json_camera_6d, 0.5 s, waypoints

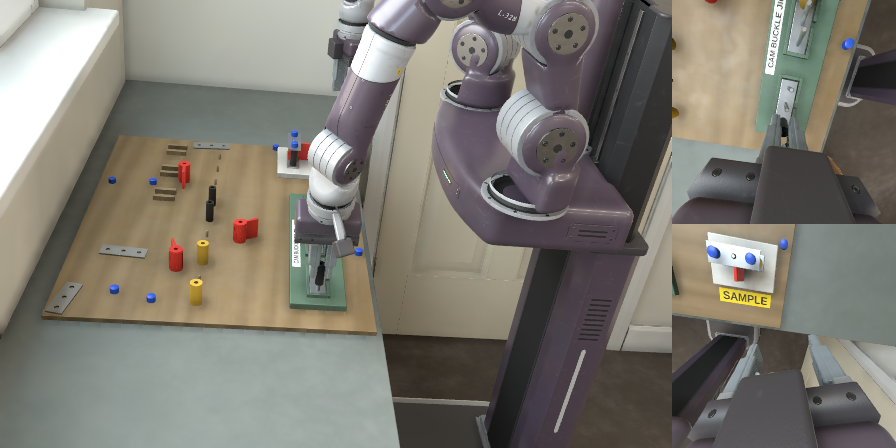R 21 -280 1652, -11 85 51, -38 -51 77, 68. L -24 67 1219, -12 72 69, 99 6 11, 12. Base. Camera 759, 11 -85 -52
{"right": {"position": [0.021, -0.280, 1.652], "rotation": [-0.919, 0.111, -0.377, -0.379, -0.508, 0.774], "gripper": 0.068}, "left": {"position": [-0.024, 0.067, 1.219], "rotation": [-0.038, -0.693, 0.719, 0.993, 0.057, 0.108], "gripper": 0.012}, "base": [0.000, 0.000, 0.000]}

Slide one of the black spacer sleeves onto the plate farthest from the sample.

{"right": {"position": [0.021, -0.280, 1.652], "rotation": [-0.919, 0.111, -0.377, -0.379, -0.508, 0.774], "gripper": 0.068}, "left": {"position": [-0.025, 0.080, 1.227], "rotation": [-0.039, -0.693, 0.720, 0.992, 0.060, 0.111], "gripper": 0.000}, "base": [0.000, 0.000, 0.000]}
